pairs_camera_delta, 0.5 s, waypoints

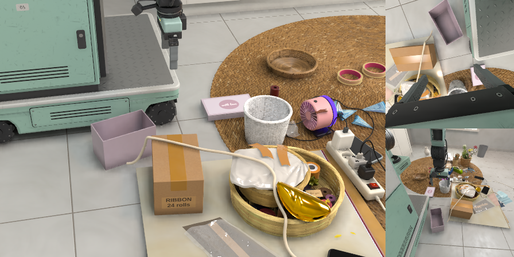R -65 -206 1521, -2 81 59, -22 -58 78, 110. Camera 1072, 2 -81 -59

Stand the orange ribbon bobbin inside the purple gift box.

position x=+178 y=+83 z=-22 rotation rx=+0.1 ry=-10.2 rz=-7.6 grip=-45
